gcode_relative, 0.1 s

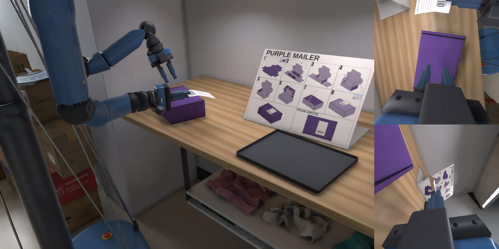R 490 -60 145, 99 -16 -4, 4 -1 100, 0. L 505 118 165, 23 -31 -92, -96 9 -27, 30. Base. Camera -22 -1102 559, 39 82 -43, 88 -47 -9

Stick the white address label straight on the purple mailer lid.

T1 G91 G1 X0.0 Y0.0 Z0.0 A0.0 B0.0 C0.0 S0.0
M100 (base) -8.9 16.8 0.5
